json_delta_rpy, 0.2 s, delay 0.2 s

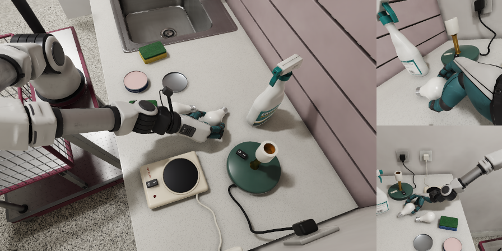R 702 -491 31, 73 33 -61, 41 -91 1, 54, tips 16 13 125, 23 83 125, 6 81 126, -10 43 56. Camera 471 -779 657, 22 42 -88, 91 -41 3

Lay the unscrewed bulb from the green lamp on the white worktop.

{"arm": {"position": {"x": -4.3, "y": -1.8, "z": 9.0}, "grip": 0.77, "thumb": {"thumb_x": -1.1, "thumb_y": -5.0, "thumb_z": -0.1}, "index": {"index_x": 0.0, "index_y": 1.7, "index_z": 0.1}, "middle": {"middle_x": 0.0, "middle_y": 5.0, "middle_z": 0.0}, "ring": {"ring_x": 0.0, "ring_y": -2.6, "ring_z": 5.8}}}
